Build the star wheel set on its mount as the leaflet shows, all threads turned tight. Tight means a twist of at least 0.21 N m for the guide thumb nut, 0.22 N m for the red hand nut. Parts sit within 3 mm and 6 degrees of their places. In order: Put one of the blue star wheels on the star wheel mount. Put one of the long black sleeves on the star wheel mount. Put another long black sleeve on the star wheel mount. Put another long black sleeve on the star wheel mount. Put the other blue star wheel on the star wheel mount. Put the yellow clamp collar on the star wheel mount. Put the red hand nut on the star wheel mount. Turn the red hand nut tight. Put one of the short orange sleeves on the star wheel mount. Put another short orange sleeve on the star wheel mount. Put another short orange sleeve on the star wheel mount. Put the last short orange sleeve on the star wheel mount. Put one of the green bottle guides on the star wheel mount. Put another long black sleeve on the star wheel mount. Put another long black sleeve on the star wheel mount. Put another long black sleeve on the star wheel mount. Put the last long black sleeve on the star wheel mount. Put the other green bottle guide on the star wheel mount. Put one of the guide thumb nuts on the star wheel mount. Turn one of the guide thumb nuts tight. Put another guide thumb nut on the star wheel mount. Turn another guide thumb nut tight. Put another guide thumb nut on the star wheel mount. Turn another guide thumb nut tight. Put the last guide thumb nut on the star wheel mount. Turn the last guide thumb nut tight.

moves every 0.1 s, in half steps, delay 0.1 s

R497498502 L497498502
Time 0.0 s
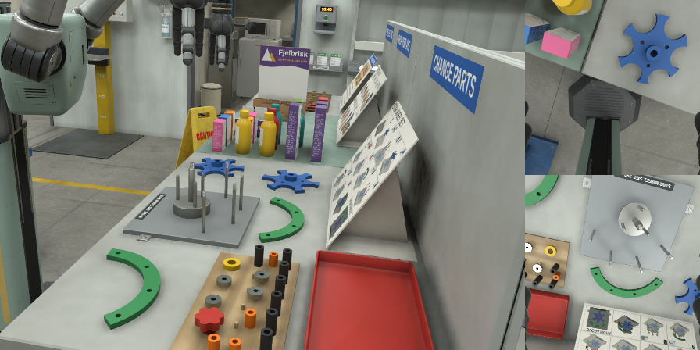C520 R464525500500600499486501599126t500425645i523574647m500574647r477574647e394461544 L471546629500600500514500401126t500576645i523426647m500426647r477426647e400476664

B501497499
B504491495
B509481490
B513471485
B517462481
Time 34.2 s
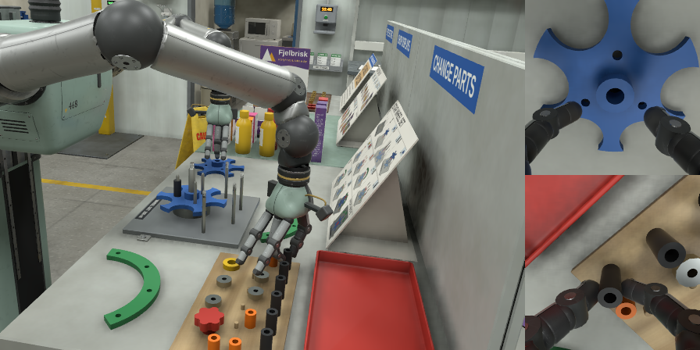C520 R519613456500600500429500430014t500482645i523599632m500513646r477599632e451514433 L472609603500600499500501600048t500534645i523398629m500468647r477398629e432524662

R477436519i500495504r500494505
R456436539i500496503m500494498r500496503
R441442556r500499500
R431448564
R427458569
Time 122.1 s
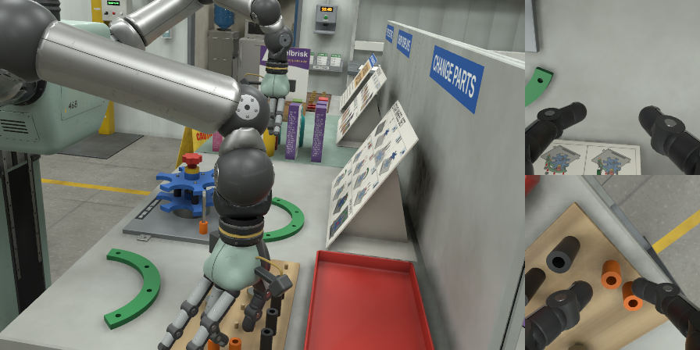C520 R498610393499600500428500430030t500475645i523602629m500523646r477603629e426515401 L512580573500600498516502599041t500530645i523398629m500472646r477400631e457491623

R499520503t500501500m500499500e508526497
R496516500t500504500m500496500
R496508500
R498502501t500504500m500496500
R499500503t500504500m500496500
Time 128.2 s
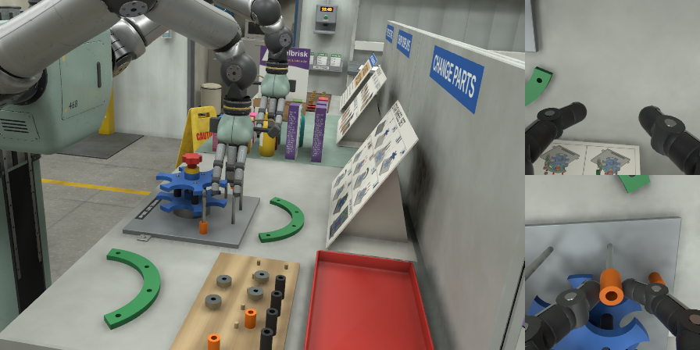C520 R490593501500600499486499401013t500483644i523586641m500514646r477587640e447496444 L512581574500600498516502599041t500530645i523398629m500472646r477400631e457491623

R496538498i500494503m500491497
R496542498i500495502r500495503
R496544498t500507497i500496502e512520509
R498542497499500498500e514520510
R496542498
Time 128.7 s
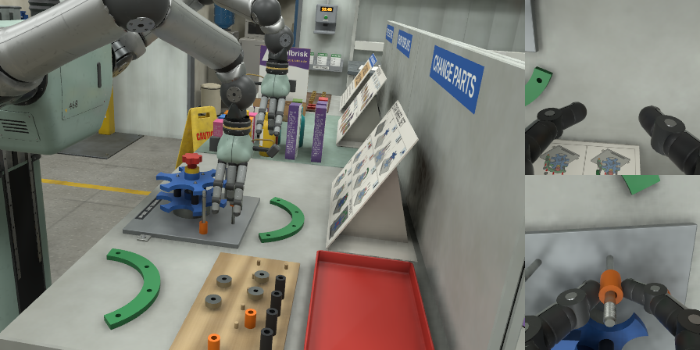C520 R490604501500600499486499401012t500483644i523579644m500513646r477579644e451501444 L512581574500600498516502599041t500530645i523398629m500472646r477400631e457491623

R498542497
R498542497
R496530498
R496516498t500505498m500493498r500499500
R496506498t500502499m500498499
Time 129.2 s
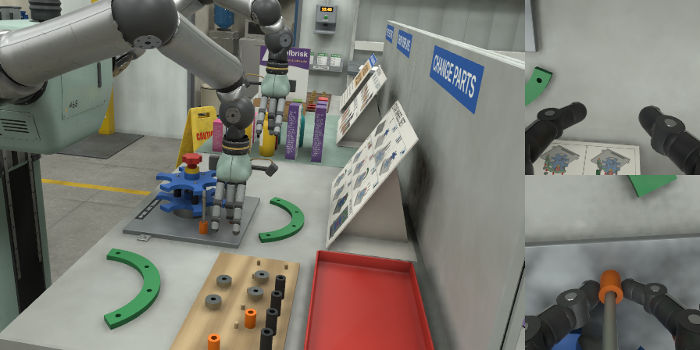C520 R490614501500600498486498401012t500483644i523578645m500513646r477579645e454507445 L512581574500600498516502599041t500530645i523398629m500472646r477400631e457491623

Rt500499500m500501500r500501500
Rr500501500
R499500498t500499500m500501500
Rt500499500m500501500
Rt500497500m500503500
Rt500496500m500504500
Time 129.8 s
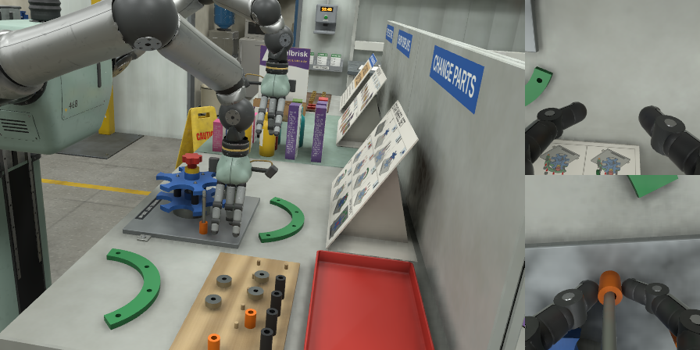C520 R490615501500600498486498401016t500481644i523578645m500515646r477579645e454508445 L512581574500600498516502599041t500530645i523398629m500472646r477400631e457491623

Rm500503500
Rt500499500i500512494m500504500r500511494
Ri500514492r500516490
Ri500514492r500517489
Ri500512491r500513491
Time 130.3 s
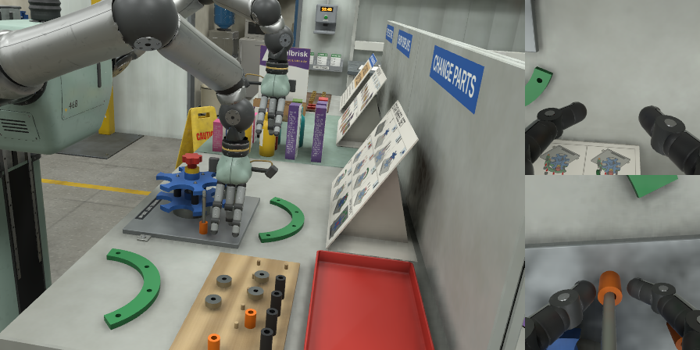C520 R490615501500600498486498401024t500478645i523587641m500520646r477587640e454508445 L512581574500600498516502599041t500530645i523398629m500472646r477400631e457491623

Ri500510492r500509493
Ri500504496
R497494499i500506495r500502498 L500496500
R497468499r500504497 L511488510
R497438499i500507494 L524480523
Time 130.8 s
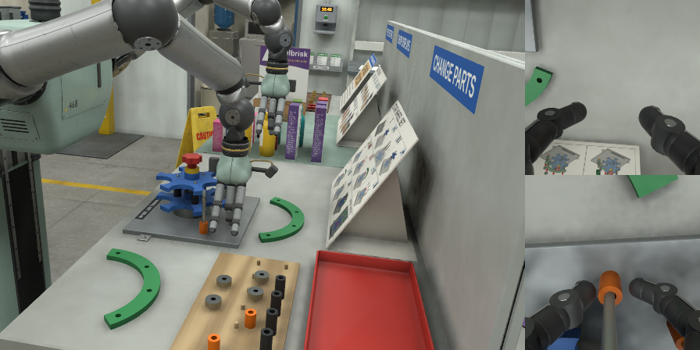C520 R490615501500600498486498401025t500478645i523597634m500521646r477599632e454507445 L512580574500600498516502599041t500530645i523398629m500472646r477400631e457491623

R499414498i500503497r500502498 L534472533
R497404495t500498500m500502500 L538468535e502488477
R497406480 L536470532
R497418462501504502500 L534472528
R498450428501506502500e465472456 L528478523
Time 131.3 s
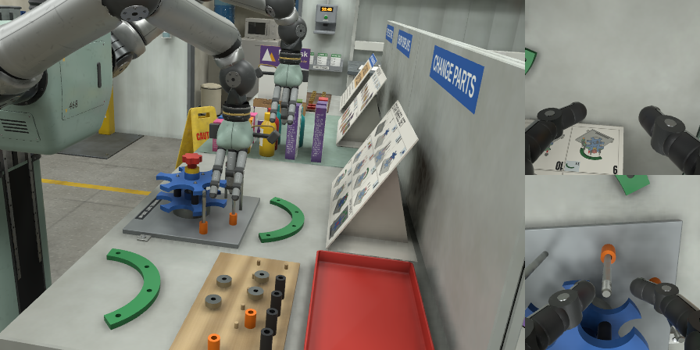C520 R490593499500600499486499401027t500477645i523602629m500522646r477602629e447496443 L522574582500600498516502599041t500530645i523398629m500472646r477400631e457489620

R498484402500506500500 L522484517
R498504391500508500500 L510490508
R497512389500508500500 L501494502
R494516393500506500500
R496518392500506500500
